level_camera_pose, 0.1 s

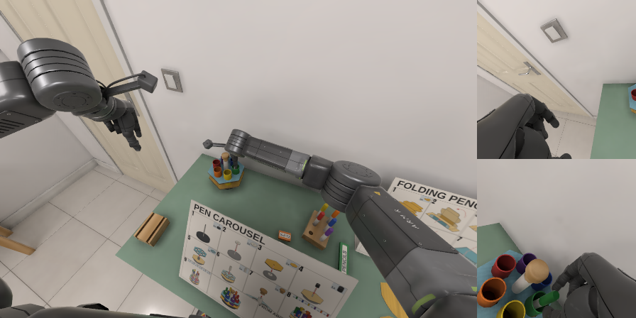R -9 538 507, 0 100 2, 6 -2 100, 13, tips 16 27 124, 15 66 126, 7 44 66, -10 41 59, -21 39 54. L -264 290 350, 0 100 0, 34 0 -94, 26, tips 15 -19 124, 15 -75 126, 7 -43 74, -10 -40 66, -22 -39 59. Base. Head 5 46. Camera 690, 0 72 69, 100 0 0
R498634377500600502506498600013t500500500i500500500m500500500r500500500l500500500 L434572337500600500534500406026t500500500i500500500m500500500r500500500l500500500 B500500500 E500500

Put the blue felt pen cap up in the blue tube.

R498634377500600502506498600012t499501500m500499506r500500502l500500502
